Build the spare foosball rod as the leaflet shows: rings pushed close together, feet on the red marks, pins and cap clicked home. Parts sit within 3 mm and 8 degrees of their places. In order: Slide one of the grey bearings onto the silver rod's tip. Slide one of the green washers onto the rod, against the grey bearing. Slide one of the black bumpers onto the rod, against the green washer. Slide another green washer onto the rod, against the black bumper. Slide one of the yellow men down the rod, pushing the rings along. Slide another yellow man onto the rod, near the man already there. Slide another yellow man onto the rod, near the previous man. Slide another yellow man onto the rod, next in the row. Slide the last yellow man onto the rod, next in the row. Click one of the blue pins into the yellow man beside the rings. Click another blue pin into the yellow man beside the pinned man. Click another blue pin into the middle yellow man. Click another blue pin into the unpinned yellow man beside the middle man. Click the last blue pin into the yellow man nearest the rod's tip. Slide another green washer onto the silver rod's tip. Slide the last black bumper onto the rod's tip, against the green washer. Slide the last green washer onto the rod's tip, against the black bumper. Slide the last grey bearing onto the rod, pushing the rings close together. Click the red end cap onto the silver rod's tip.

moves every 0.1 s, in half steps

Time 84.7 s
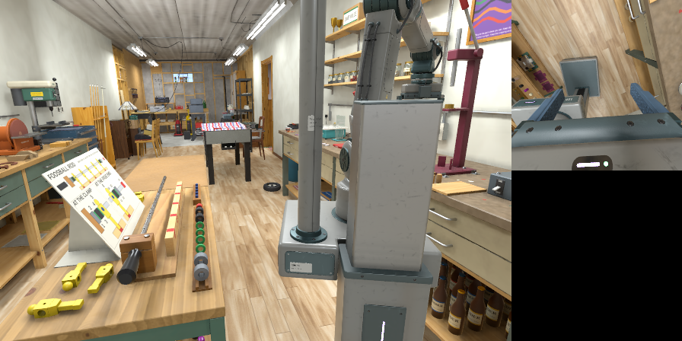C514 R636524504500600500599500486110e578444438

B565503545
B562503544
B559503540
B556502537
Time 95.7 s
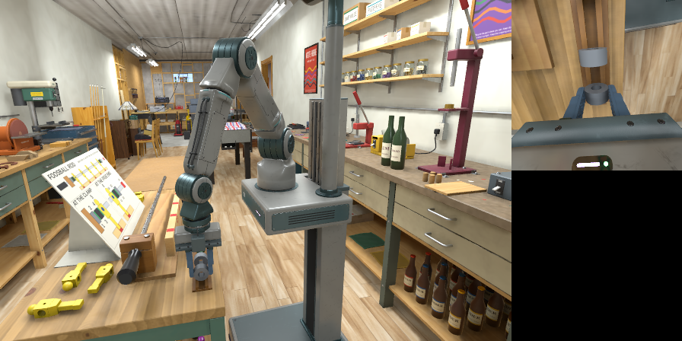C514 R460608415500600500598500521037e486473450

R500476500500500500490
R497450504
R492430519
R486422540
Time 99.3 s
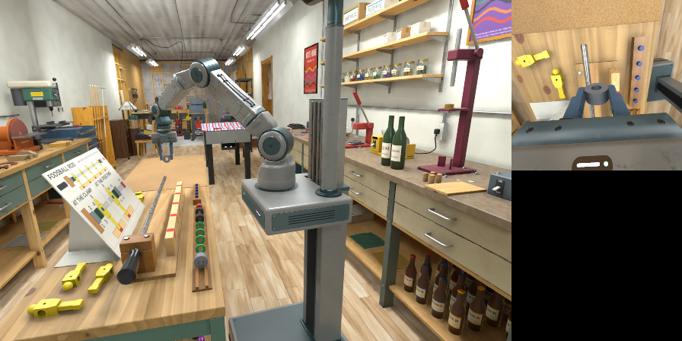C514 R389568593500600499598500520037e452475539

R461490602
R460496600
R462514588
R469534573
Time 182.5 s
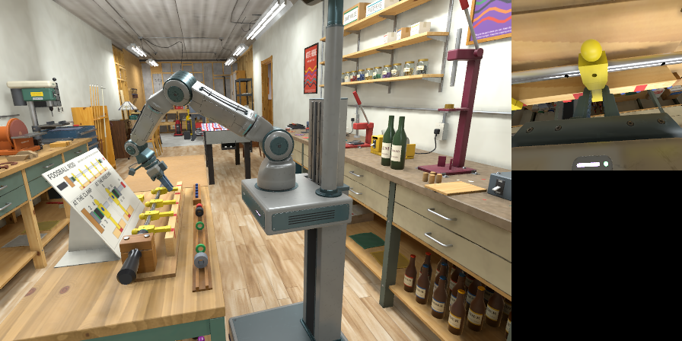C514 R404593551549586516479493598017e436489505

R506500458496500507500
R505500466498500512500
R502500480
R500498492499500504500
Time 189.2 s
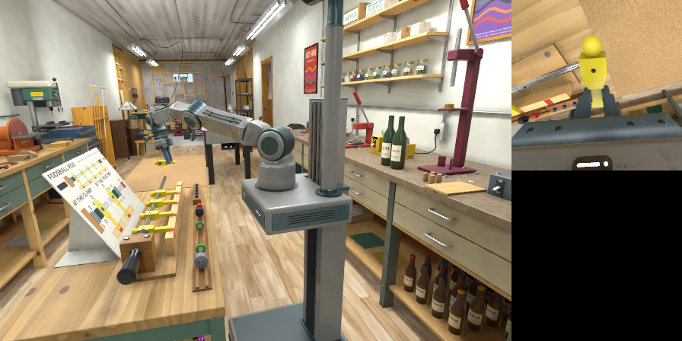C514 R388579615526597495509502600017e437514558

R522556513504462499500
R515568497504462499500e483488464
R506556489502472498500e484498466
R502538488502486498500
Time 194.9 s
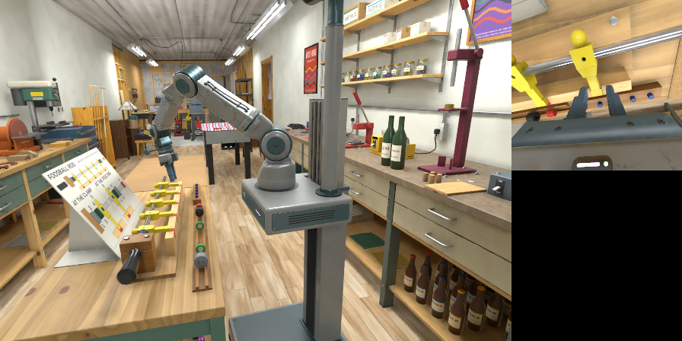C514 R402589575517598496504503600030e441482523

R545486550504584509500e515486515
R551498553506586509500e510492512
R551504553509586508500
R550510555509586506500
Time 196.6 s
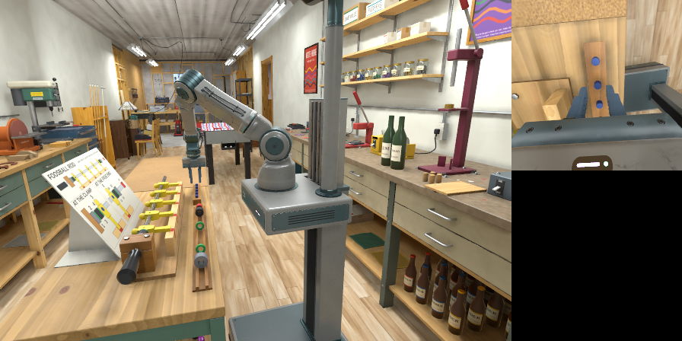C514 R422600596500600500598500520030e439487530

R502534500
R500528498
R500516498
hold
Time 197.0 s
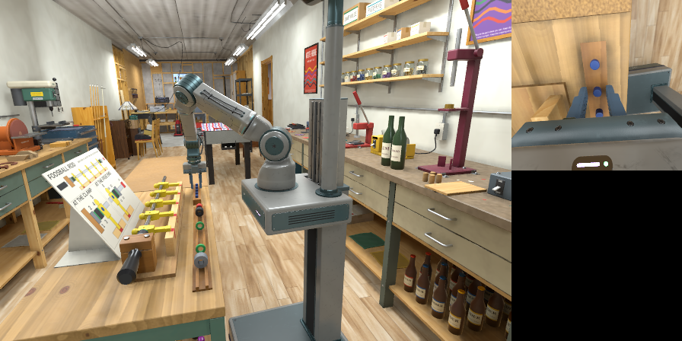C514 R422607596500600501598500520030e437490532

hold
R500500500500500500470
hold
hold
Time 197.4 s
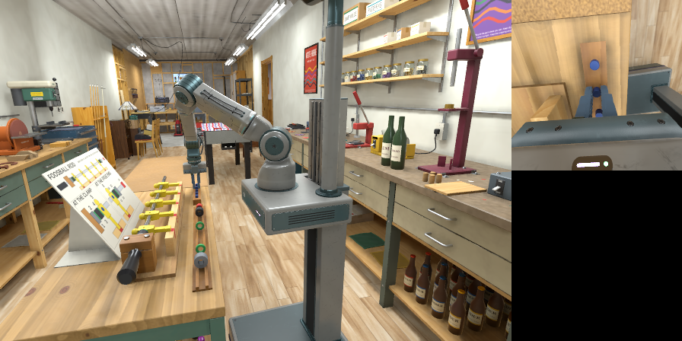C514 R422607596500600501598500520013e437490532

hold
R500496500
R500476500
R500456498
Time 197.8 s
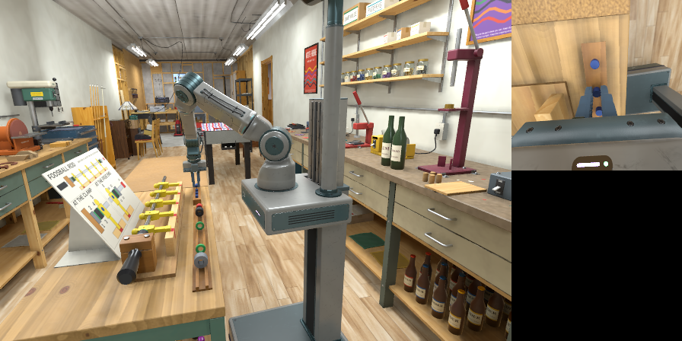C514 R422604596500600501598500520012e438489531

R503448484
R505450466
R507458436
R510466408
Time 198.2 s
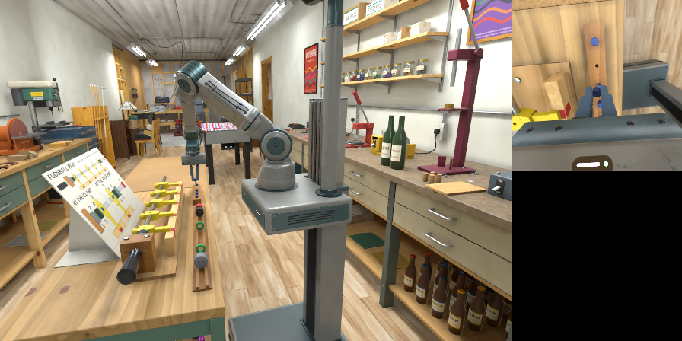C514 R423595588500600501598500520012e443480523

R513474394e531456418
R514480391
R514486391
R514486391
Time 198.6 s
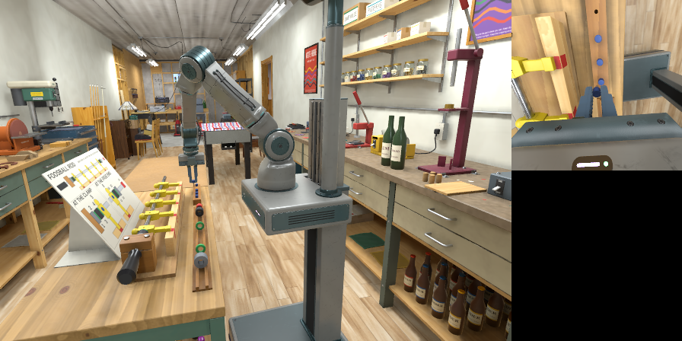C514 R426590565500600501598500520012e451470506

R514484389
R512484388
R510486390e551476429
R504486391
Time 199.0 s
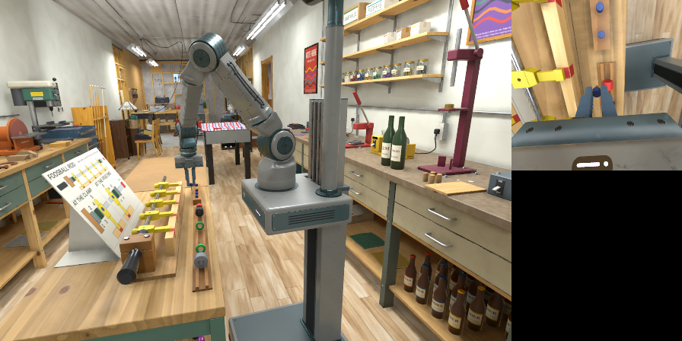C514 R429587541500600501598500520012e463463491

R498486389
R493486391
R487486391
R481486390
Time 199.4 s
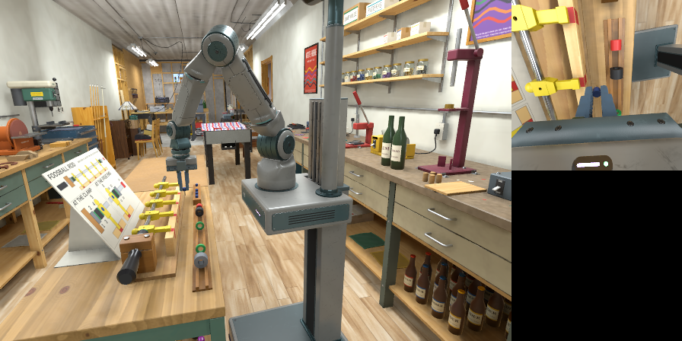C514 R427583514500600501598499520012e474461478

R475486391e538508442
R471488392e532514443
R470488394e529516449
R470486394e526516452
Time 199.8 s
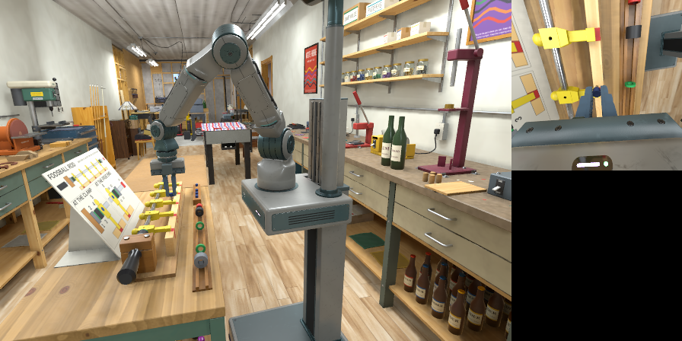C514 R422581493501600501598499520012e481464466

R471486392e522518453
R471488392e519522455
R471490392498500502500e515526458
R470494396
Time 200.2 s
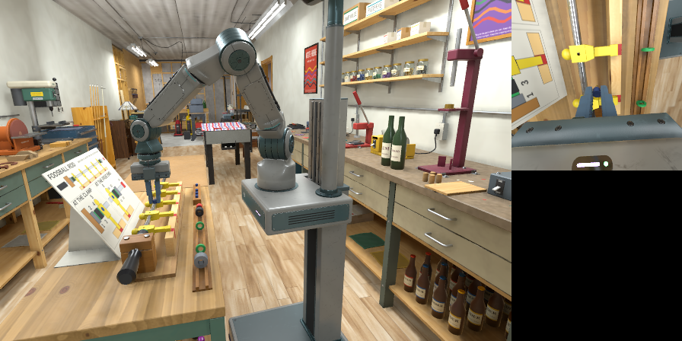C514 R415578467500600501598500520012e486469456

R474504407
R479518420
R486528450
R494532480
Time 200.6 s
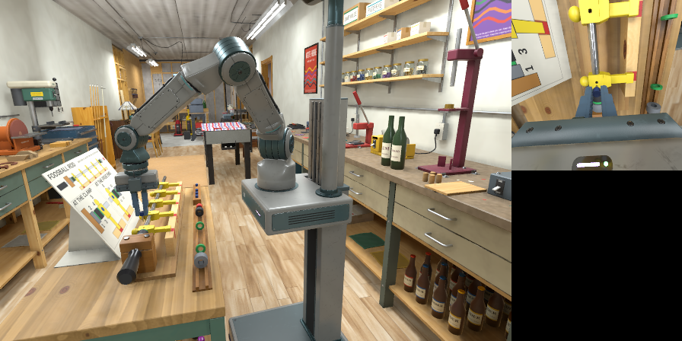C514 R411582452500600501598500520012e485475448

R498520498
hold
R500500500
hold
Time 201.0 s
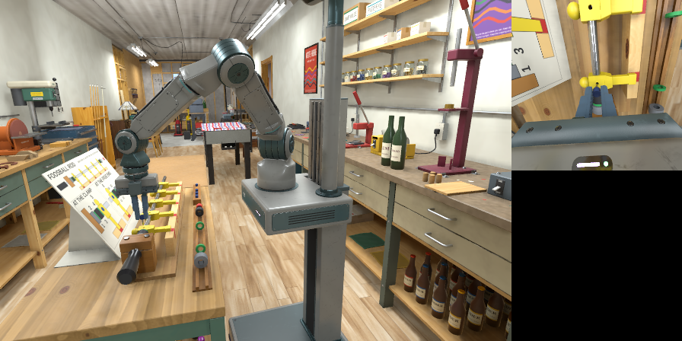C514 R411584452500600500598500520012e484477448

hold
hold
R502502502
R502506500
R502508500
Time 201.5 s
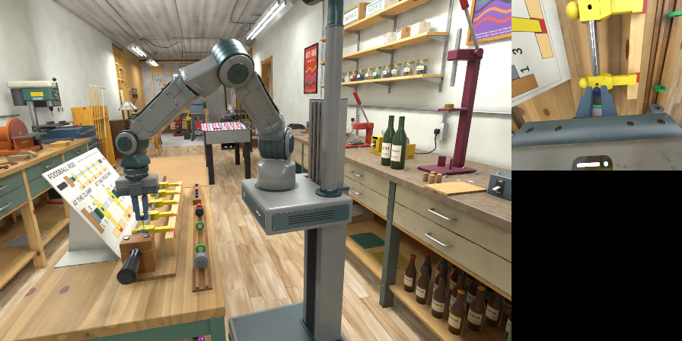C514 R411584452500600500598500520012e484477448

R500510500
R500512500
R500512500
R500512502
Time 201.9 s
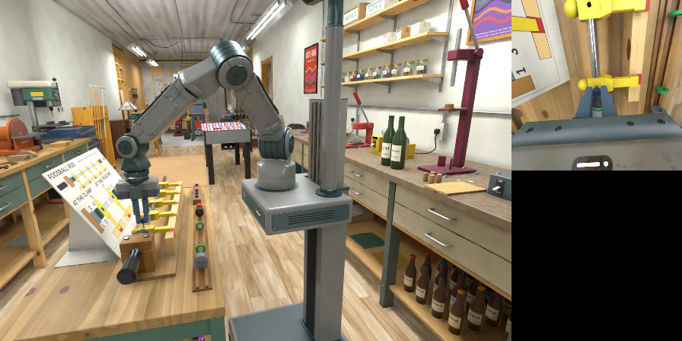C514 R411587452500600500598500520012e483478447

R500510502
R500512500
R500514500
R500514500
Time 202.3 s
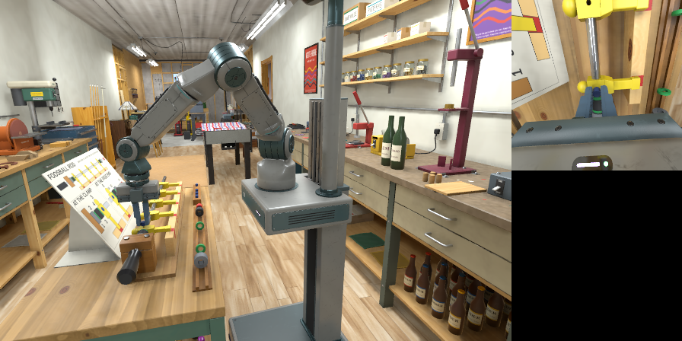C514 R411589452500600500598500520012e482479446

R500514500
R500516500
R500520500
R500522500
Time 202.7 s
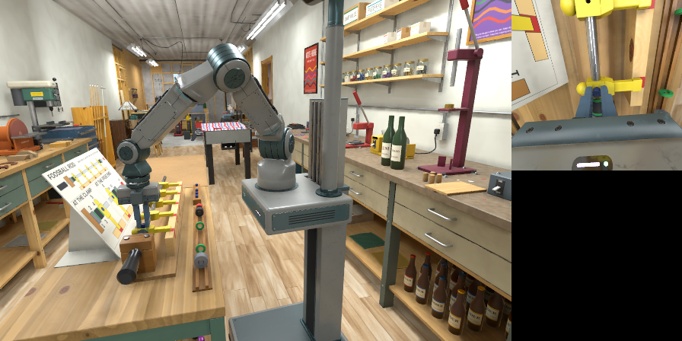C514 R411591452500600500598500520013e481480446

R500516500
R500500500
hold
hold
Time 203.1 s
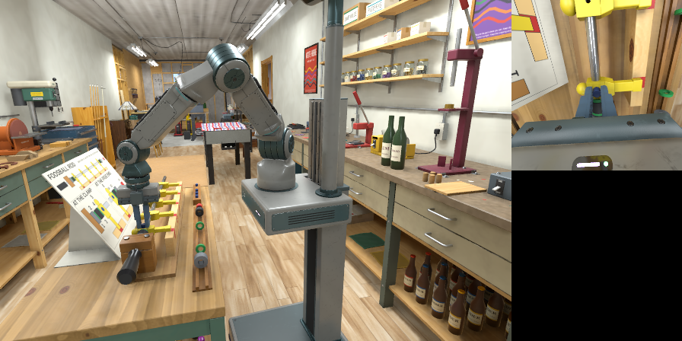C514 R411591452500600500598500520012e481480446

hold
hold
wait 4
R500500500500500500514
hold
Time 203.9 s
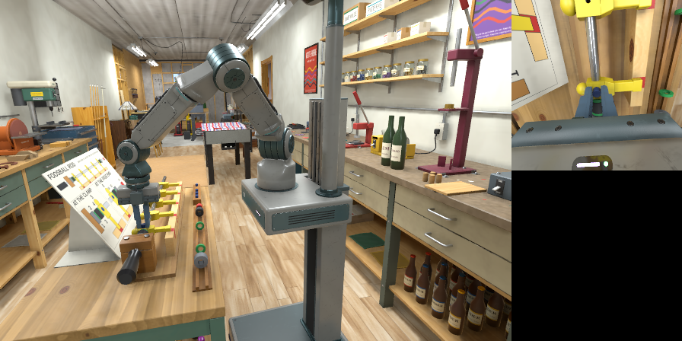C514 R411591452500600500598500520026e481480446

hold
hold
R500488502
R501466504
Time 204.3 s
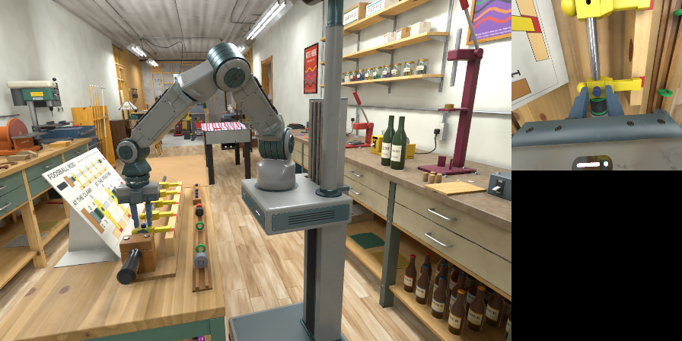C514 R411589452500600500598500520026e481479446

R503446517500500500504
R505438536
R510448561
R513468586
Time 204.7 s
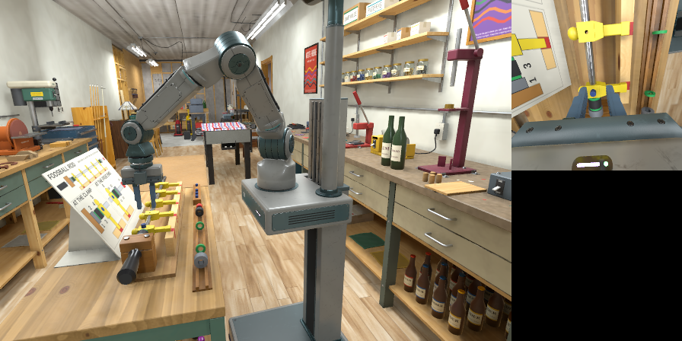C514 R413578462500600500598500520030e485471453

R516488601e494472540
R516502605
R516510605
R518512606
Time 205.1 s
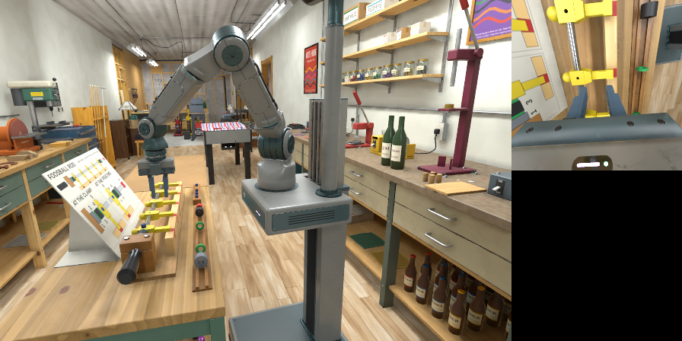C514 R416578485500600500598500520030e482465462

R518512606
R518514606
R518514606
R517512607502500498500e463500542
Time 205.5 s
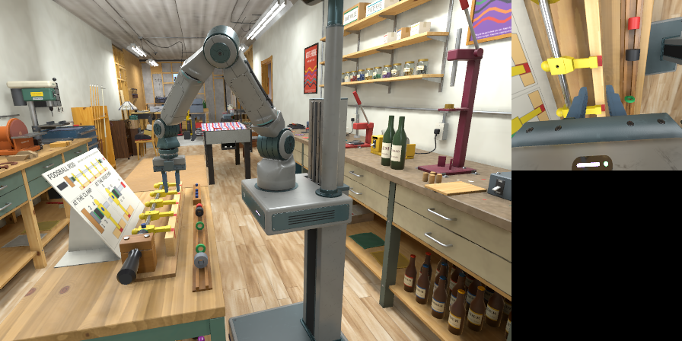C514 R420581508500600500598500520030e475462473

R518512606e461502541
R516514605e460502549
R518514606e458504555
R518512606e458508557
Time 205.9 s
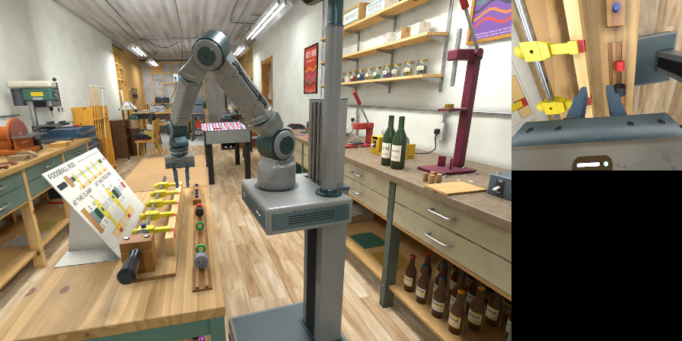C514 R424584531500600500598500520030e466463484

R518512606e458510559
R518516606
R516522601
R517530597
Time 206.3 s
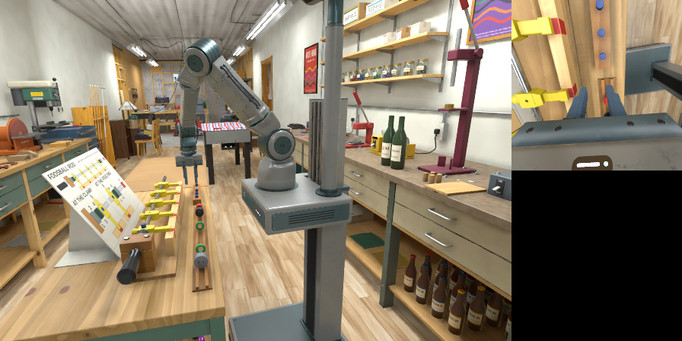C514 R427588554500600500598500520030e457466498

R513536578
R509540549
R504530523
R503514507
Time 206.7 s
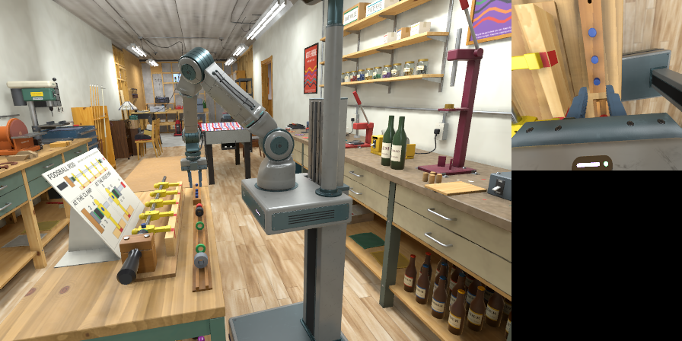C514 R429595563500600500598500520030e450471509

hold
R500500500
hold
R500508500
R500522498
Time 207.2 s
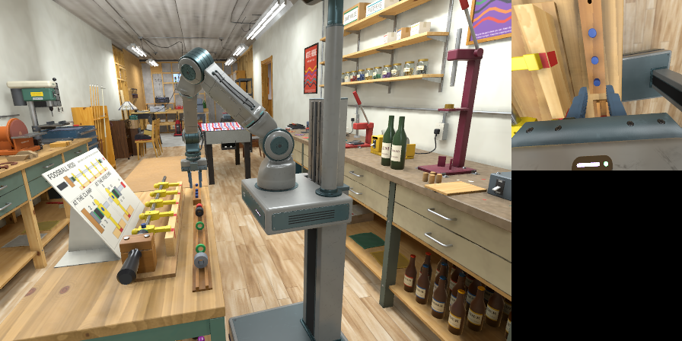C514 R429596563500600501598500520030e449471509

R500534498498502500500
R500540498
R500538500500500500500e478526510
R500532500e482522507
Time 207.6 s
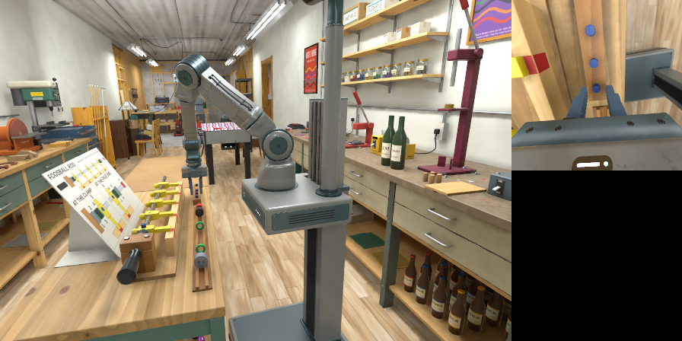C514 R429604563500600500598500519030e445476512

R500522498
hold
hold
hold
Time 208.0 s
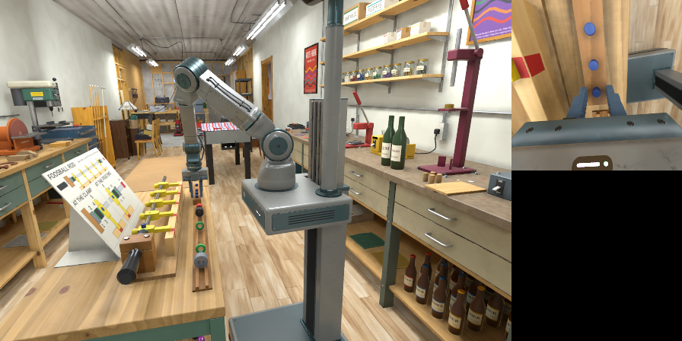C514 R429607563500600500598500519030e444478513

R500500500500500500470
hold
hold
hold
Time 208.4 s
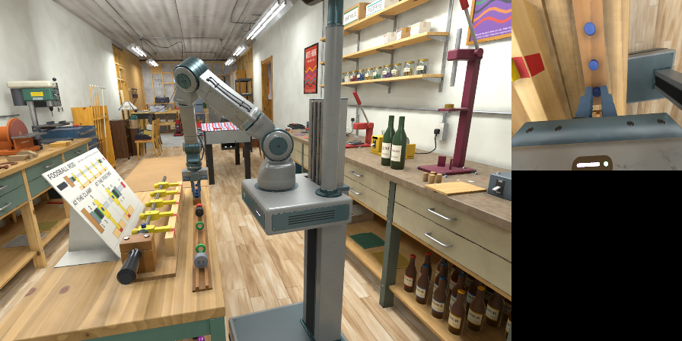C514 R429607563500600500598500519012e444478513

R500488500
R500468500
R499446496
R496430489
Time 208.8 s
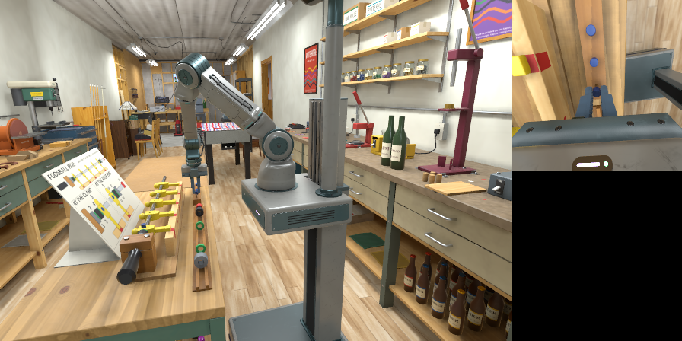C514 R429601562500600500598500519012e447474510

R491426472
R484432448
R478446426
R473462413
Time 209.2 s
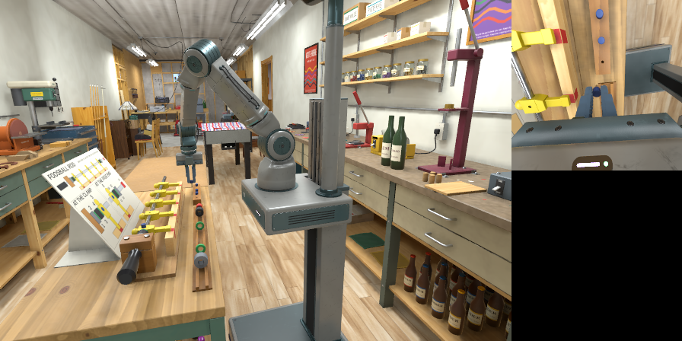C514 R426586552500600500598500519012e457466499

R472474407e534490433
R471484402e529496435
R471488400e528498442
R471488402e527500446
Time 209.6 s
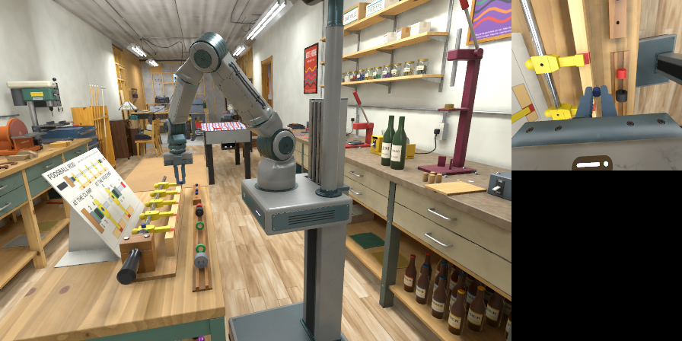C514 R420582531501600501598499519012e465464485

R471488402e527502448
R471488402e526504452
R471488402e526508454
R470488404e524510454
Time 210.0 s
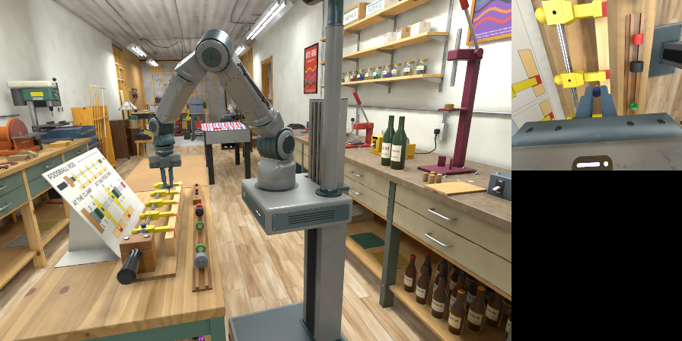C514 R413579510501600500598499519012e471465473

R471492402e519514455
R471496402e515516456
R475504411e508520461
R478512424498500502500e501522465
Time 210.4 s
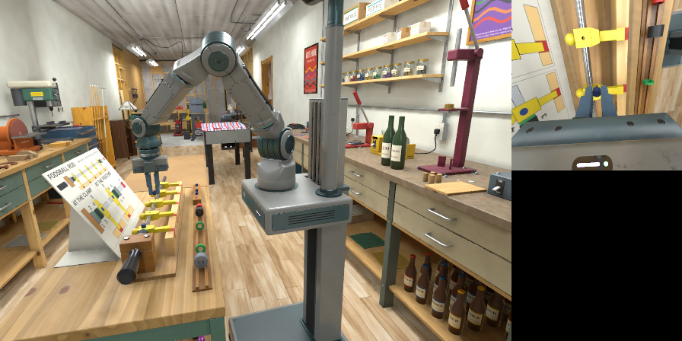C514 R407578489501600501598499519012e474469464

R484522448e493522474
R491530474
R497528493
hold
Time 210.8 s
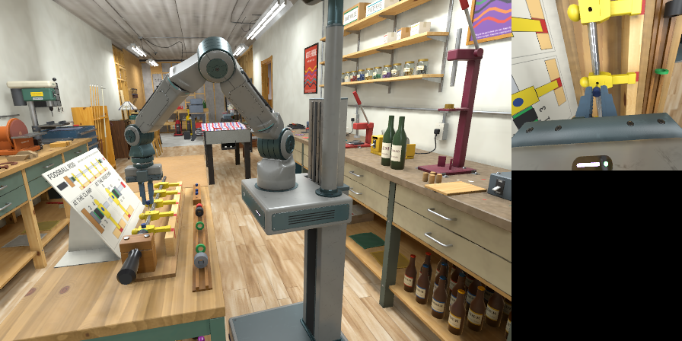C514 R405584482500600500598500519012e472473460

hold
hold
R502502500
R502504498
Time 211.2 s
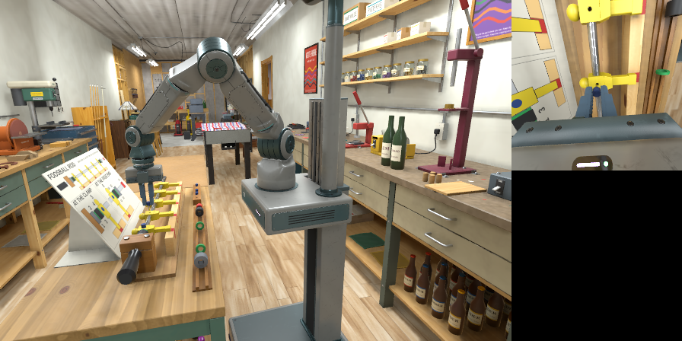C514 R405584482500600500598500519012e472473460

R502508498
R502510500
R502512500
R500512500
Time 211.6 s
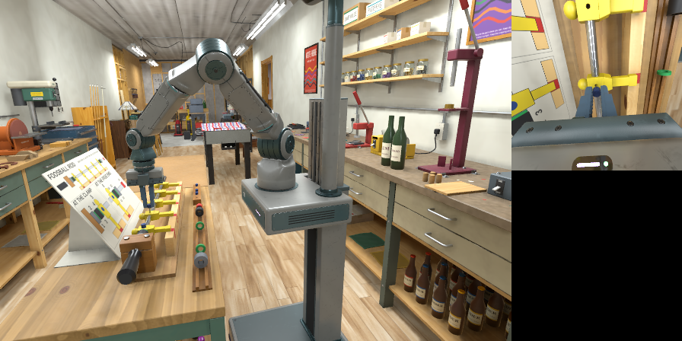C514 R406587481500600500598500519012e471474459

R500510502
R500510502
R500512500
R500514500
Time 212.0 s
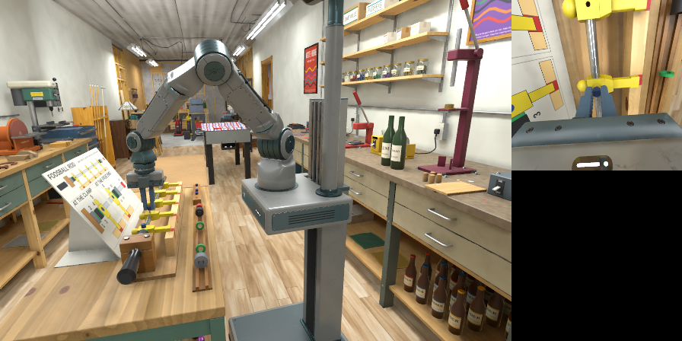C514 R406589481500600500598500519012e470475459

R500514500
R500514500
R500516500
R500520500
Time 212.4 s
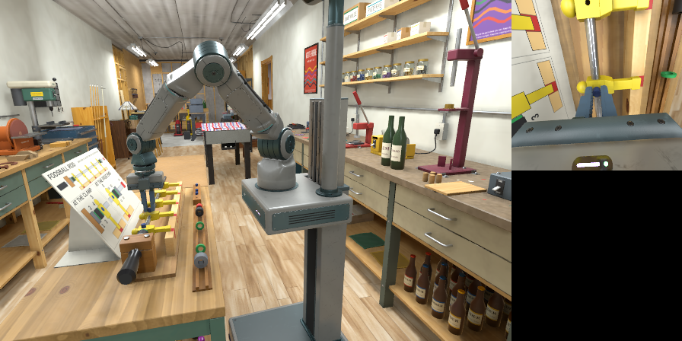C514 R406590481500600500598500519012e469475459

R500522502
R500516502
R500500500
hold
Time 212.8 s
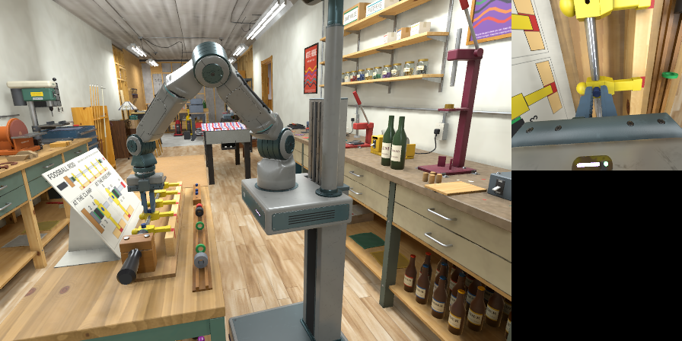C514 R406591481500600500598500519012e469476459

hold
hold
hold
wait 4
R500500502500500500514
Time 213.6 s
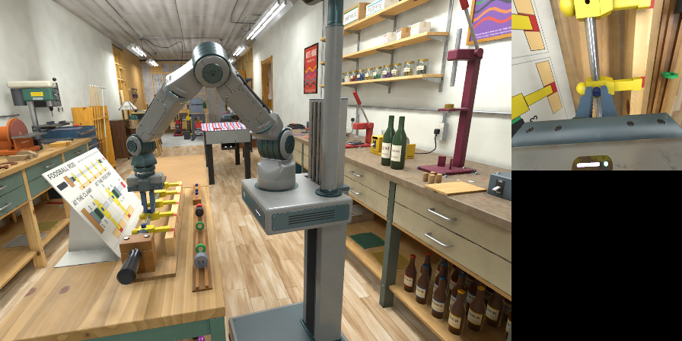C514 R406591481500600500598500519012e469476459

hold
hold
hold
R502488502
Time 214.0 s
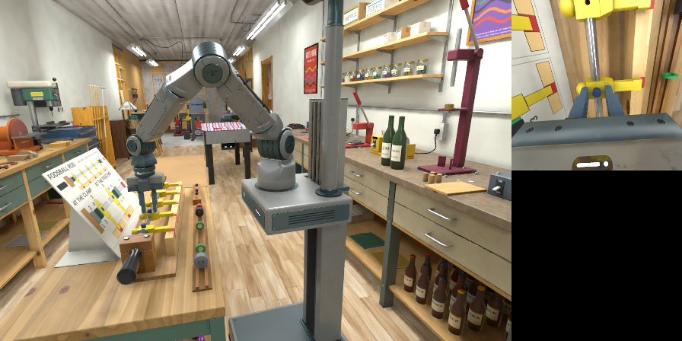C514 R405591482500600500598500519026e468476459

R503468505
R505454524500500500504
R513456549
R517470577
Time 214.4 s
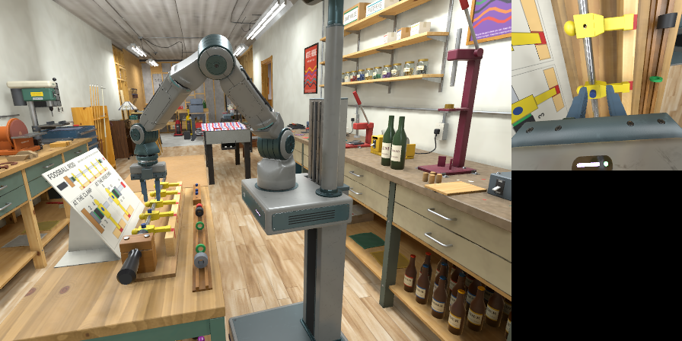C514 R407582489500600500598500519030e472470463

R523486597
R523498607
R525506607e475492544
R525510607e471498543
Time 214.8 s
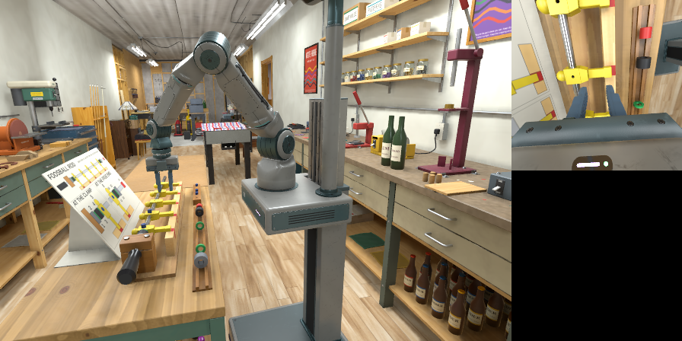C514 R413582512500600499598500519030e468466474

R525512607502500498500e467498551
R525510607e468498557
R525510607e468500559
R523510607e467504561
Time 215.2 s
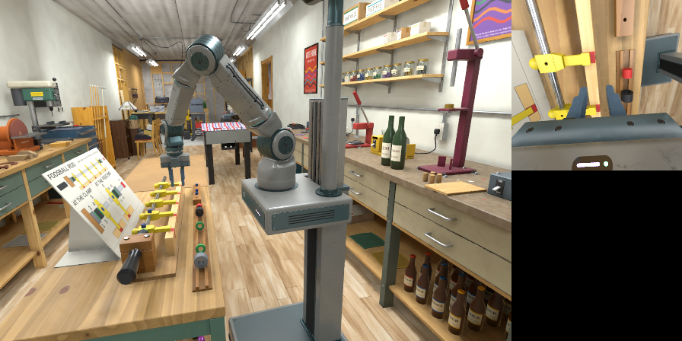C514 R418584535501600500598500519030e461466486

R523510607e467508563
R525512607e467510563
R526512605
R524518603
